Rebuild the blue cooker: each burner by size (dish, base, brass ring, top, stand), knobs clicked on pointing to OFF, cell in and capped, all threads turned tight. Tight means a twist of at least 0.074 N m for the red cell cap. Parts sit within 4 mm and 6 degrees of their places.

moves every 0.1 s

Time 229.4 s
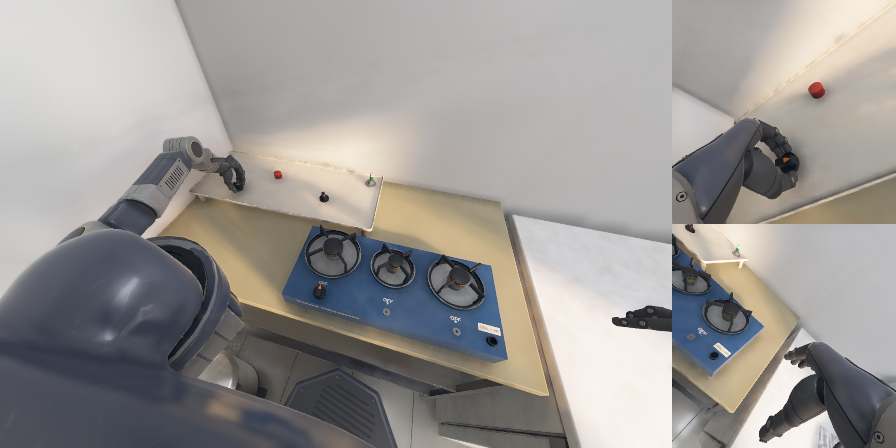C550 R618596263500600500514500599096t515488623i521606624m504606625r487607622l472604602e608603188 L414631404500600500482500402026t516474624i523432625m506434626r490460563l479460557e399582301 E528550

L508460491500504500500t500488497r500500497l500500498e492480497
L519462481500508500500e491485491
L531471471500513499500t500487497m500507498r500499497l500500498e491493486
L537484466500515499500t500486497i500506499r500499497l500499498e493502484
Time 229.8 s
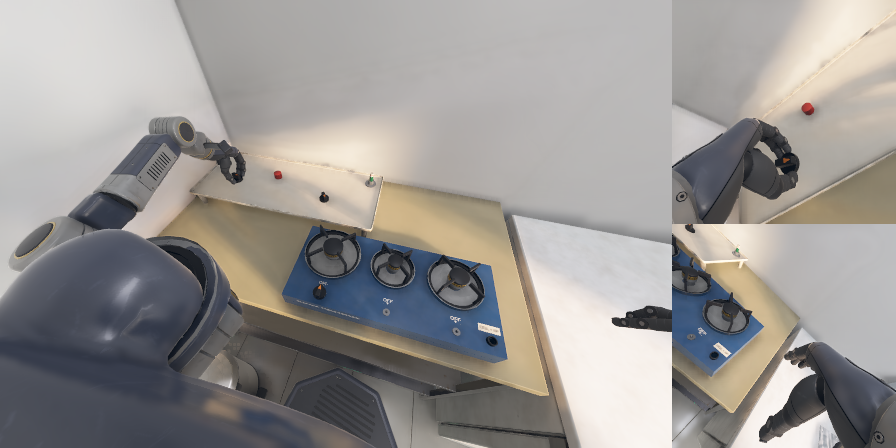C550 R618596263500600500514500599096t515488623i521606624m504606625r487607622l472604602e608603188 L422615397500600500470500404026t516475624i523433625m506434625r490460560l479460554e395576297 E528550

L539494464500517500500t500484496i500507499m500508497l500499498e495506485
L540499463499518500500t501482495i499508498m500510496r500499498l500499498e496506486
L540500462499517500500t501482495e497506488
L540500462499517500500r500499499l500499499e498508489
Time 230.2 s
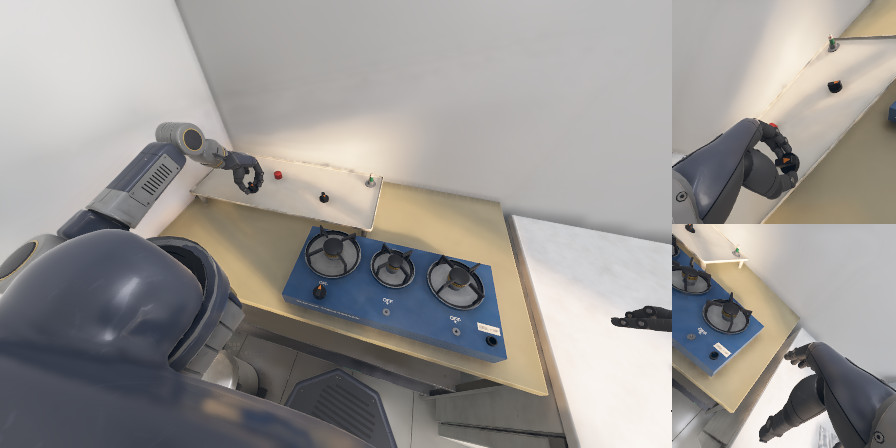C550 R618597263500600500514500599096t515488623i521606624m504606625r487607622l472604602e608603188 L437614383499600500450500414026t515474624i524433625m506434625r490459557l478459552e393579291 E528550

L541500462499517499500r500499499e499507492
L540499462499517499500e499504494
L540500462500517500500e500505496
L540500463500518500500e502505501
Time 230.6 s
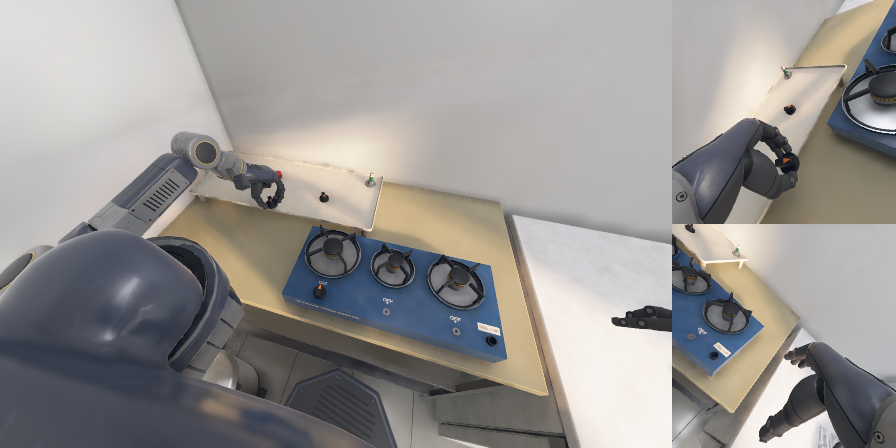C550 R618596263500600500514500599096t515488623i521606624m504606625r487607622l472604602e608603188 L457614364499600500427499432026t515474624i523433625m506434625r490458556l478458551e393581288 E528550

L540500463499517500500e503504505
L540499463499517500500e502501507
L539499463500517499500e505501510
L539499463500517499500e506502513
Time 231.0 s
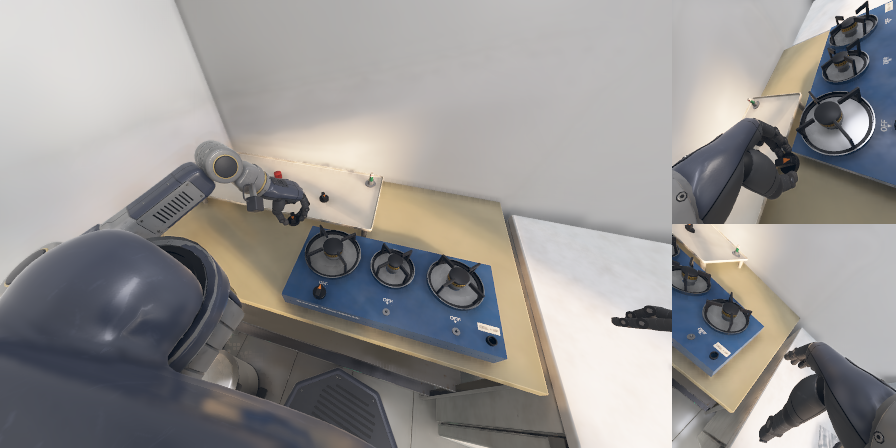C550 R618597263500600500514500599096t515488623i521606624m504606625r487607622l472604602e608603188 L475614348499600500412499453026t515474624i523433625m506434625r490458556l478458551e394582291 E528550

L540500463499517500500e508502519
L540500463499517500500e511500524
L539500463500517500500e513500527
L539499463500517500500e517500531
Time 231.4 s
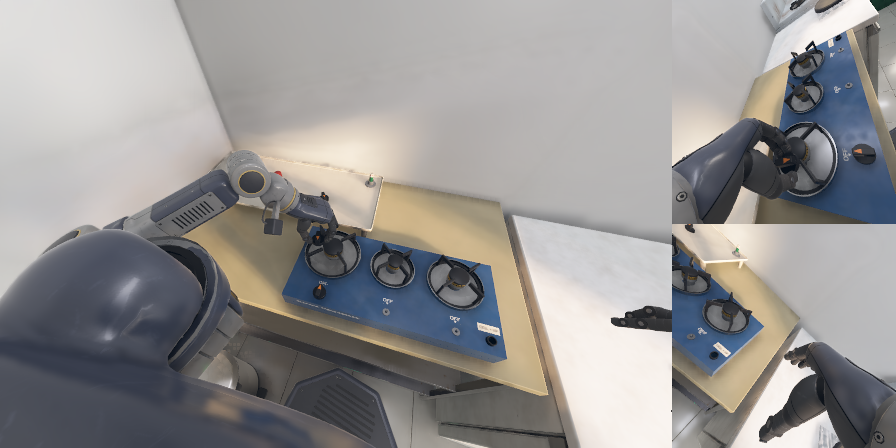C550 R618597263500600500514500599096t515488623i521606624m504606625r487607622l472604602e608603188 L493614332498600500402498478026t515474624i523433625m506434625r490458556l478458551e398582301 E528550

L539499463500517499500e523498534
L539500463500517499500e527497536
L539500463500517500500e533498539
L539499463500517500500e540497540
